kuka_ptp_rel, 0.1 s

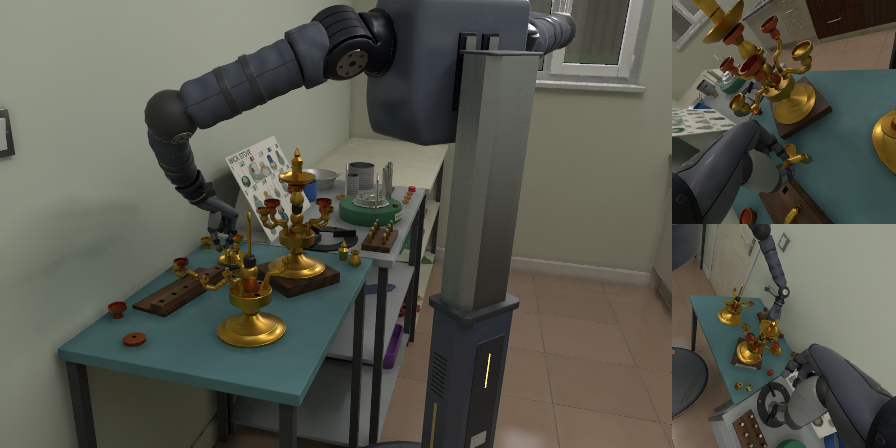R joints 110 73 -100 132 111 -57 -18, 373 -177 489, 0 0 -100, 28 96 0, 25, tips 15 19 124, 15 74 125, 6 44 74, -10 40 66, -21 40 59. L joints 39 62 -72 83 108 -48 -81, 428 327 133, -3 7 -100, -16 99 7, 0, tips 15 -37 124, 16 -58 125, 7 -45 63, -11 -42 56, -22 -41 51. Torso joints 909. Base. Camera -824 814 656, 79 -52 -33, -54 -84 3

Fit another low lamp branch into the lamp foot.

R: GRIP(24.2)
L: PTP_REL {A1 -0.35, A2 1.70, A3 -0.11, A4 3.78, A5 -0.75, A6 -1.17, A7 -1.17}
L: GRIP(0.2)
